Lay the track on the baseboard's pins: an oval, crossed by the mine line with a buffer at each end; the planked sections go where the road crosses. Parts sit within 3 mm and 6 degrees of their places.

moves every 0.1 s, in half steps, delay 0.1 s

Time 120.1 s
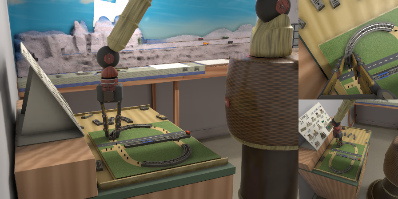C514 R463606544500600500600500498026e528455560

hold
R502496502500500500510
R502496502500500500507
hold
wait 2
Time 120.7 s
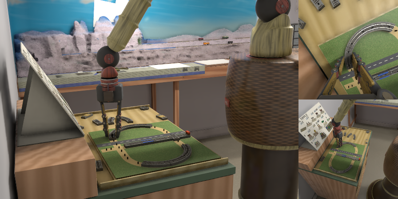C514 R463606544500600500600500498034e528455560

hold
hold
hold
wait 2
R503488503
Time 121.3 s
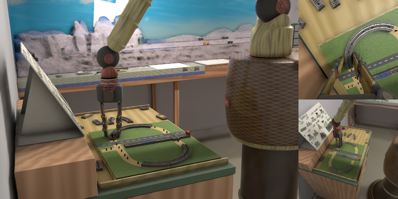C514 R463606544500600500600500498033e528455560

R501478504
R494466519500494502500
R485460538500486500500
R475466564500478500500
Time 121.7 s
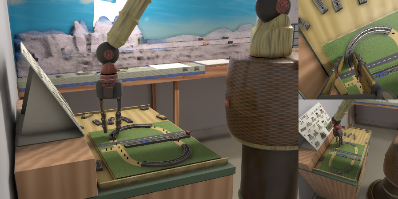C514 R462601548500600500600500503033e529451562

R465480582500472500500
R461492594500470500500
R458496595500470500500
R461496594500470500500
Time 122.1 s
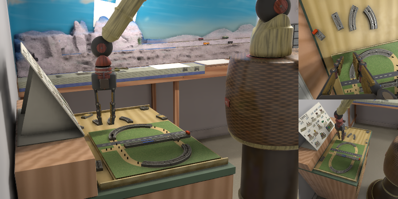C514 R454599566500600499597500523033e526452573

R461496594502468500500
R461500594502468500500
R462508590502470502500
R467518575500476502500
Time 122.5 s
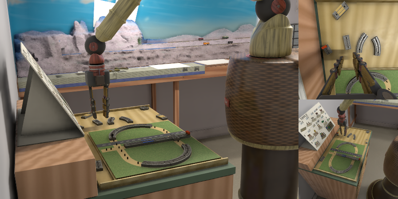C514 R445600585501600500589500545033e522458584

R478528554500482500500
R489528530502488500500
R497520512
R504508501
